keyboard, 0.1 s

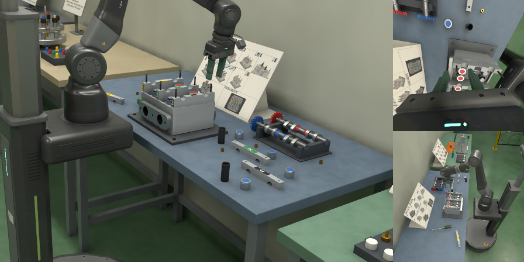R 88 481 1785, -13 99 11, -65 0 -76, 46. Base. Camera 695, 2 36 93, 100 -5 0

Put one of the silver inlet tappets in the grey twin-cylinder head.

> d17 f11 s8 k1 q5 l1
